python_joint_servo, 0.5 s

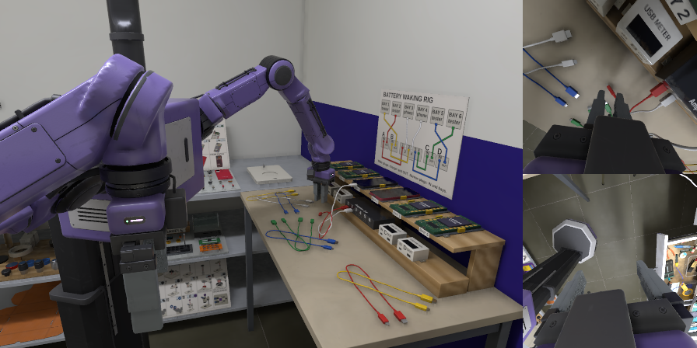R joints 136 106 75 142 -4 -159 86, 279 -360 315, 0 0 -100, 42 -91 0, 94. L joints 128 27 -31 90 25 -35 17, 427 573 77, 4 7 -100, 86 -51 -1, 20. Torso joints 772. Base. Camera 479 -655 556, -22 93 -30, 97 22 -1
right.servo_j([2.366, 1.852, 1.307, 2.472, -0.061, -2.782, 1.506])
right.gripper.move(0.094)
left.servo_j([2.236, 0.467, -0.543, 1.574, 0.430, -0.617, 0.290])
left.gripper.move(0.020)
torso.move(0.772)
base.move(0.000, 0.000, 0.000)

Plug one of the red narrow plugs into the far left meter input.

right.servo_j([2.365, 1.853, 1.308, 2.473, -0.060, -2.782, 1.507])
left.servo_j([2.076, 0.252, -0.628, 1.563, 0.727, -0.681, 1.059])
